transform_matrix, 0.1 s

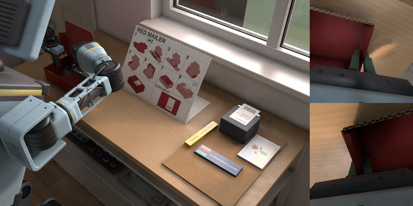R 559 3 15, 6 -1 -100, 11 99 0, 10. L 583 220 57, 5 2 -100, 12 99 3, 12. Base. Camera -374 -970 1009, 65 41 -64, 54 -84 0
right matrix: -0.992 0.114 0.057 0.559 0.114 0.993 -0.011 0.003 -0.058 -0.004 -0.998 0.015; gripper: 0.010
left matrix: -0.992 0.118 0.055 0.583 0.119 0.993 0.022 0.220 -0.052 0.028 -0.998 0.057; gripper: 0.012
base: 0.000 0.000 0.000

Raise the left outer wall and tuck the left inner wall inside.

right matrix: -0.992 0.113 0.053 0.559 0.111 0.993 -0.040 0.002 -0.057 -0.034 -0.998 0.004; gripper: 0.008
left matrix: -0.992 0.118 0.055 0.583 0.119 0.993 0.023 0.220 -0.052 0.029 -0.998 0.057; gripper: 0.008
